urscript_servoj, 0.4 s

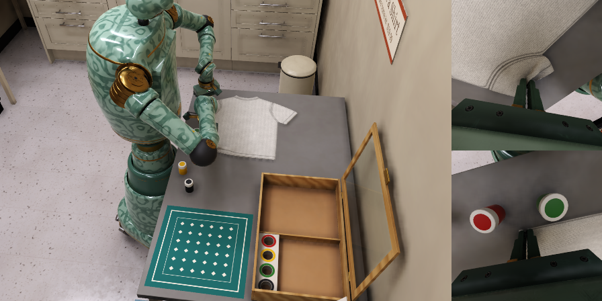R joints 63 23 -102 120 84 -104 134, 268 -57 14, -1 -1 -100, -1 100 -1, 5. L joints 42 53 -86 137 72 -104 59, 233 189 15, 0 -1 -100, -85 -53 0, 5. Torso joints 352. Base. Camera 498 -1273 1261, -9 69 -72, 99 11 -1
servoj([1.1039, 0.4040, -1.7799, 2.0932, 1.4705, -1.8110, 2.3365]) # right
rq_move(243) # right
servoj([0.7324, 0.9252, -1.4971, 2.3869, 1.2518, -1.8199, 1.0320]) # left
rq_move(242) # left
set_torso([0.352])
set_base([0.000, 0.000, 0.0000])

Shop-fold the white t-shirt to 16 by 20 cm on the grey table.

servoj([1.1087, 0.4116, -1.7647, 2.0825, 1.5013, -1.7949, 2.3033]) # right
rq_move(239) # right
servoj([0.7626, 0.9186, -1.4877, 2.3770, 1.3244, -1.8394, 1.0307]) # left
rq_move(239) # left
